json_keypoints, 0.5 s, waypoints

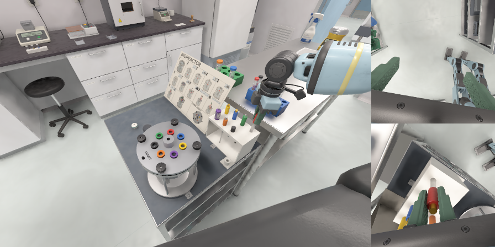R 484 -395 212, 0 0 -100, -92 38 0, 17. L 308 411 386, 0 0 -100, 0 -100 0, 110. Base. Head -16 46. Camera 159 -22 616, 67 -19 -72, -27 -96 0
{"right": {"points": [484.3, -394.6, 331.6, 501.3, -401.6, 211.6, 467.3, -387.6, 211.6]}, "left": {"points": [308.0, 410.8, 506.0, 308.2, 345.6, 386.1, 308.0, 475.6, 385.9]}, "base": [0.0, 0.0, 0.000], "head": [-0.274, 0.803]}

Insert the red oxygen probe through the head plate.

{"right": {"points": [484.2, -390.1, 416.1, 496.8, -395.2, 296.1, 471.3, -385.2, 296.1]}, "left": {"points": [308.1, 410.7, 506.1, 308.3, 345.5, 386.2, 308.1, 475.5, 386.0]}, "head": [-0.276, 0.803]}
